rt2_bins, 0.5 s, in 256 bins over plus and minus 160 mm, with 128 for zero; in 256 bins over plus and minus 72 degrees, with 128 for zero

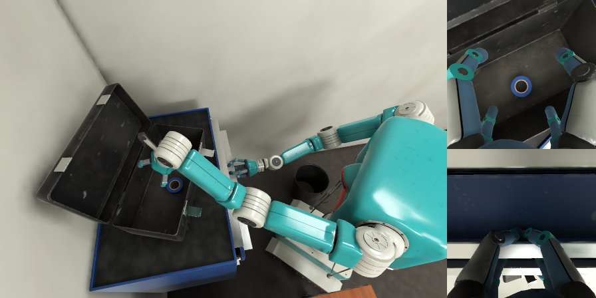R 566 159 62, 71 71 -1, -49 50 71, 18, tips 0 -7 124, 2 0 120, 0 25 121, -25 0 121. L 669 396 376, 51 -1 -86, 60 -71 37, 113, tips 0 63 123, 63 0 123, 0 -63 123, -63 0 123. Camera 285 553 997, 34 -43 -84, -82 -58 -4

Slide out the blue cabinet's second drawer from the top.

0 90 90 128 128 128 128 248 128 128 128 128 128 128 128 128 128 128 128 128 128 128 128 128 128 128 26 128 128 128 128 128 128 128 128 128 128 128 128
